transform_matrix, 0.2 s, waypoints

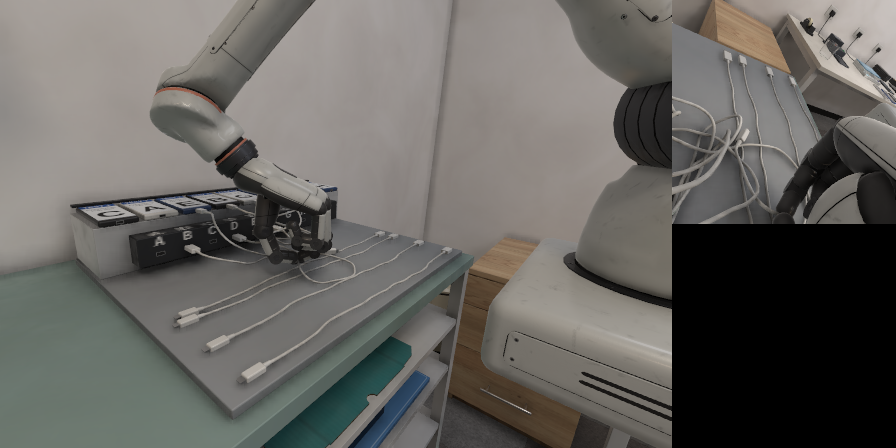R 502 125 33, -6 -6 -100, -55 -83 8, 0, tips 24 58 155, 27 74 157, 9 62 103, -14 57 92, -30 56 83. Base. Camera 123 486 254, 62 -74 -27, -76 -65 5
matrix: 0.832 -0.551 -0.055 0.502 -0.554 -0.830 -0.060 0.125 -0.013 0.080 -0.997 0.033; gripper: 0.000; thumb: 0.024 0.058 0.155; index: 0.027 0.074 0.157; middle: 0.009 0.062 0.103; ring: -0.014 0.057 0.092; little: -0.030 0.056 0.083
base: 0.000 0.000 0.000

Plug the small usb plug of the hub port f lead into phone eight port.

thumb: 0.027 0.078 0.144; index: 0.030 0.056 0.145; middle: 0.009 0.062 0.098; ring: -0.014 0.057 0.088; little: -0.029 0.057 0.079
